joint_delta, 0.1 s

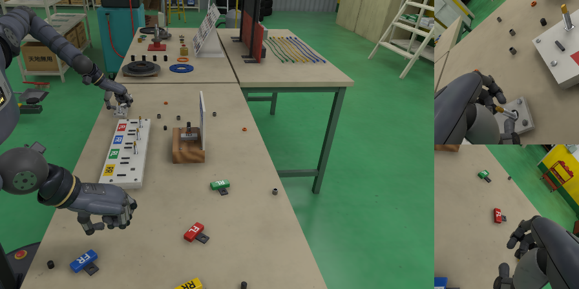R joints 50 109 -63 126 -92 33 -172, 401 -419 126, 6 1 -100, 96 26 6, 14, tips 17 27 107, 18 67 108, 6 44 74, -10 40 67, -21 39 60. L joints 21 94 -51 134 28 -43 71, 404 351 24, 6 0 -100, -100 1 -6, 15, tips 17 -26 107, 17 -67 108, 7 -44 74, -10 -41 66, -21 -39 60. Torso joints 654. Base. Camera 475 -925 621, 22 82 -52, 97 -24 3

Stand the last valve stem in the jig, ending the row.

R500500500500500500500501t500500500i500500500m500500500r500500500l500500500 L500501500500500501500493t500495500i500505500m500501499l500500500 B500500500
